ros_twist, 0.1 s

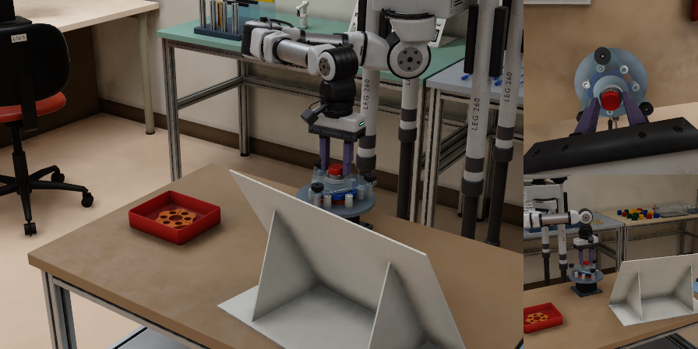R 651 37 934, 0 1 -100, 1 -100 -1, 41. Base. Camera 2000 778 1591, -75 -52 -40, -56 83 -1

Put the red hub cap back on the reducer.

twist: {linear: {x: 0.000, y: 0.000, z: 0.000}, angular: {x: 0.00, y: 0.00, z: 0.00}}
gripper: {position: 0.045}
cmd_vel: {linear: {x: 0.000, y: 0.000}, angular: {z: 0.00}}
